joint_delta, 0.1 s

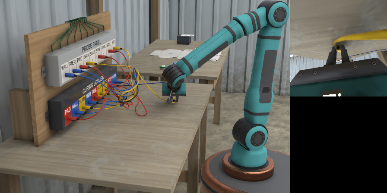R joints -18 -12 134 -41 81 128, 440 -29 16, -7 -69 -72, 100 -9 0, 15. Camera 594 1914 637, -1 -95 -30, -100 1 -1

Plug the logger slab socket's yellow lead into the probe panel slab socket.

R501500501500499499492
